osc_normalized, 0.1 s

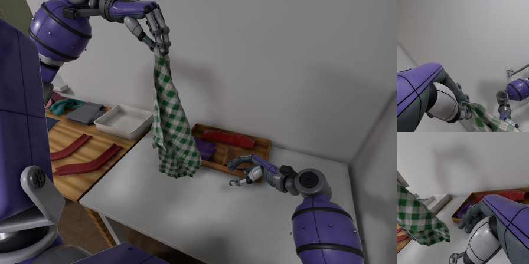R 508 -228 972, -30 81 -50, 94 34 0, 45, tips 15 17 124, 24 77 126, 7 77 125, -10 41 66. L 508 -31 1327, 4 -53 -85, -7 84 -53, 0, tips 15 -39 125, 23 -49 125, 8 -49 126, -10 -43 56. Base. Camera 84 -318 1468, 71 34 -61, 41 -91 -3

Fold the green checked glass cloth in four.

[0.000, 0.000, 0.000, 0.000, 0.000, 0.000, 0.06, 0.000, 0.000, 0.000, 0.000, 0.000, 0.000, 0.000, 0.000, 0.000, 0.000, 0.000, 0.000, -0.003, 0.000, 0.000, 0.000, 0.000, -0.007, 1.00, 0.000, 0.000, 0.000, 0.000, 0.000, 0.000, 0.000, 0.000, 0.000, 0.000, 0.000, 0.000, 0.000, 0.000, 0.000]
